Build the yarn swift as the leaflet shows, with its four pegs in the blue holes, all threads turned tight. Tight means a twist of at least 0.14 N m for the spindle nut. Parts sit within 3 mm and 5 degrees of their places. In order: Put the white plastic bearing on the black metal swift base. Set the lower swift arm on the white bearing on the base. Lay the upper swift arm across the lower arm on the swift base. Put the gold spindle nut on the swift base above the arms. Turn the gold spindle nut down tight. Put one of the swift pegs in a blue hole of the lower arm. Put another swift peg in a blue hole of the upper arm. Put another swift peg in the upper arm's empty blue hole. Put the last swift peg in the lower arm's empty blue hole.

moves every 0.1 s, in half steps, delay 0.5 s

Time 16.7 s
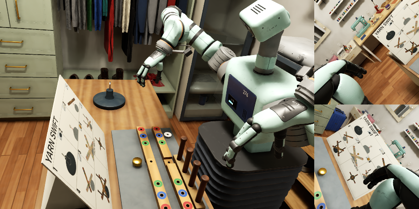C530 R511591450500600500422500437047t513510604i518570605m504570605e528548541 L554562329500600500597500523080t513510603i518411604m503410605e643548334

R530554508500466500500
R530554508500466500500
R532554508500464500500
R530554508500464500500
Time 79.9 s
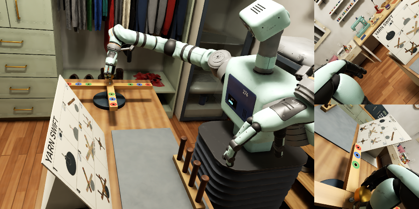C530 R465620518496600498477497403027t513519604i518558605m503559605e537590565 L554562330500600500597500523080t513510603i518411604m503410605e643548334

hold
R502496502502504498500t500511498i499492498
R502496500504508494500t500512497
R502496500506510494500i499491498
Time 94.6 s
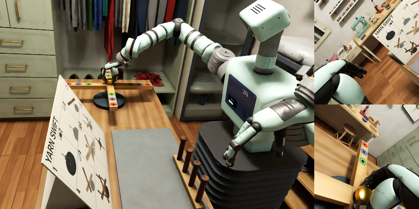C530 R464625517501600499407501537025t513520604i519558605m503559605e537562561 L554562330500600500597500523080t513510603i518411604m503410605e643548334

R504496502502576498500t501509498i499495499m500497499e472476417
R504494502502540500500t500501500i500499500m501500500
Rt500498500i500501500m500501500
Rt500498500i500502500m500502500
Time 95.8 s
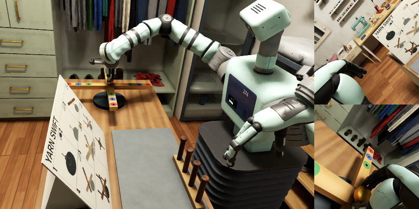C530 R464624518500600500499500600034t513515604i518562605m504562605e522554533 L554562330500600500597500523080t513510603i518411604m503410605e644548334

R504496502500392500500
R504498502500392500500
R502498500498392500500
R502498500498390500500e553516563
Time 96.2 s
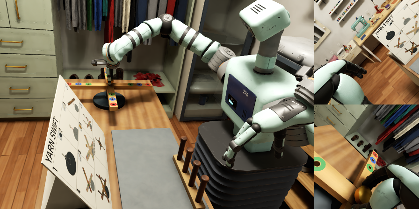C530 R464625518501600500469500595038t513513604i518564605m504565606e525555541 L554562329500600500597500523080t513510603i518411604m503410605e644548334

R504498502498392500500
R504498502498396500500
R504496502498402500500
R502496504498406500500
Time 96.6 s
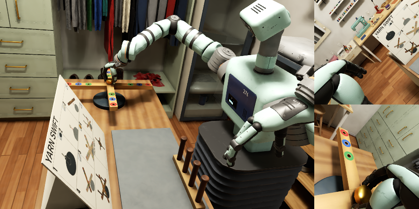C530 R464625517501600501409501541038t513514604i518564605m504565606e536559559 L554562330500600500597500523080t513510603i518411604m503410605e644548334

R500496504498404500500
R500496502498402500500t499504500i500496500m500495500
R502498500498396500500t499505500i500495500
R502496500496408500500m500494500
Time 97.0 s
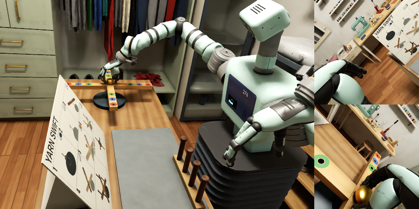C530 R465625517501600502407502463038t513514604i518564605m504565606e544562567 L554562330500600500597500523080t513510603i518411604m503410605e643548334

R502496500496452500500t500504500i500496500m500499500
R504498500500504500500t501511497i499493498m500496498e504510504
R504496500502558500500t503527491i499483495m500492497
R502496500502594500500t505538482i499475490m500486494
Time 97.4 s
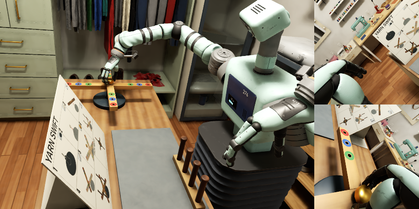C530 R465625518500600502458502409032t513517604i518562605m504562606e539569565 L554562330500600500597500523080t513510603i518411604m503410605e643548334

R502496500500602502500t505536483m500487495
R504494498500600502500t506535484i499475491m500486496
R502494496500598500500t506532486i497477491m501488496
R502494496500598500500t507526490i496481494m501491497
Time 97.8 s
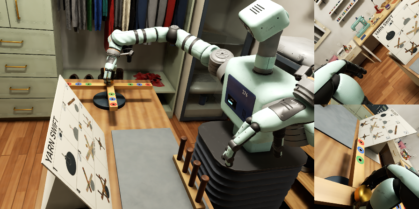C530 R464625518501600501459501409026t512520604i518559605m504559605e539570565 L553562330500600500597500523080t513510603i518411604m503410605e643548334

R502494496500604502500t509519494i494487496m501494498
R500494498500608504500t508512497i498491498m500496499
R498494498502610502500t507508499i498493499m500498500
R498494498502610500500t505506499i498495499m500499500e438482427
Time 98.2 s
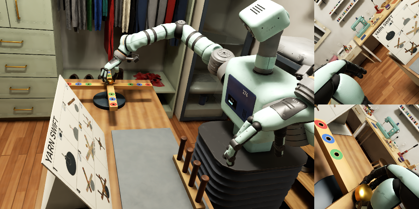C530 R464625518502600501407502462022t508522603i523557605m503557605e544564568 L554562330500600500597500523080t513510603i518411604m503410605e643548334

R498496498502608502500t503505499i499496499m501500500
R500496500502608502500t502504499i499497499m501501500e445474409
R500496502502602500500t502506499i500496499m501500500
R500494502502594500500t502511497i500493498m500497499
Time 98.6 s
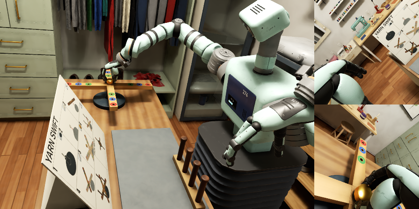C530 R464625518501600499409501541025t512520604i518559605m503557605e536563561 L554561330500600500597500523080t513510603i518411604m503410605e643548334

R500494502502570500500t501506499i500497499m500498499e474480425
R500494502502534502500t501500500i500501500m500499500
Rt501498500m500501500
Rt501498500i500502500m500502500
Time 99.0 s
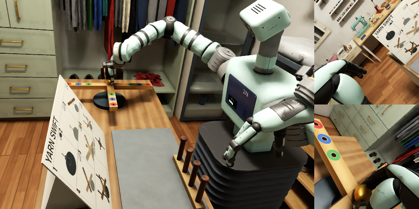C530 R464625518501600499467501594027t513519604i517559605m504559605e525558543 L554562330500600500597500523080t513510603i518411604m503410605e643548334

Rt501498500i500502500m500502500
Rt500497500i500503500m500503500
Rt500497500i500504500m500503500
R502496500500492500500i500503500m500503500
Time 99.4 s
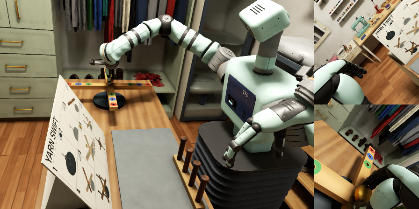C530 R464625518500600500498500600029t512518604i518560605m504559605e522555534 L554562330500600500597500523080t513510603i518411604m503410605e643548334

R502498500500454500500t500499500
R502498502500414500500
R504498502500396500500m500501500
R504496502498392500500
R504498500498392500500e552518581
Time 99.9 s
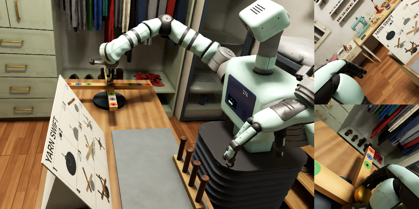C530 R464625518500600500497500600036t513515604i518563605m503563605e522555534 L554562330500600500597500523080t513510603i518411604m503410605e643548334

R504498500498390500500
R504498500498390500500
R504498502498392500500
R502498502498398500500
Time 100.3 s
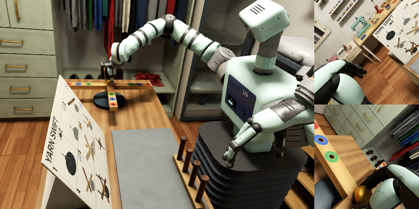C530 R464625518501600500438500578038t513514604i518565605m503564605e531557552 L554562330500600500597500523080t513510603i518411604m503410605e643548334

R502498502498404500500
R502496502498406500500
R500496502498404500500
R500496502498400500500t500505500i500495500m500495500
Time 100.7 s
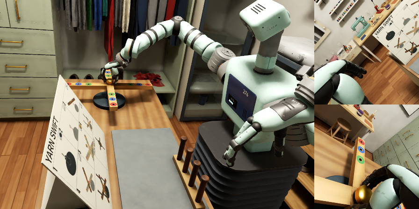C530 R465625517501600501400501506038t513514604i518565605m503565605e542561565 L554562330500600500597500523080t513510603i518411604m503410605e643548334

R502496500498394500500
R502496500496416502500m500495500
R502498500496460500500t500504500i500496500m500496500e477528483
R504498500500516500500t500507499i500496499m500498499
